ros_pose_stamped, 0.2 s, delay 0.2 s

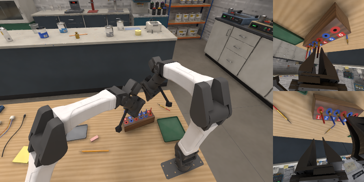R 387 -256 991, 38 28 -88, -46 88 8, 25. L 332 -153 946, 29 -50 -82, 87 50 0, 14. Camera -80 -26 1503, 72 -23 -66, -31 -95 0
right_pose: {position: {x: 0.3866, y: -0.2557, z: 0.9914}, orientation: {x: -0.222, y: 0.944, z: 0.097, w: 0.225}}
right_gripper: {position: 0.0246}
left_pose: {position: {x: 0.3316, y: -0.1530, z: 0.9456}, orientation: {x: 0.477, y: 0.825, z: -0.152, w: 0.263}}
left_gripper: {position: 0.0141}

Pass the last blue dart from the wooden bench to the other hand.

right_pose: {position: {x: 0.4338, y: -0.2464, z: 0.9948}, orientation: {x: -0.049, y: 0.983, z: 0.048, w: 0.172}}
right_gripper: {position: 0.0242}
left_pose: {position: {x: 0.3164, y: -0.1278, z: 0.9908}, orientation: {x: 0.476, y: 0.824, z: -0.153, w: 0.265}}
left_gripper: {position: 0.0260}
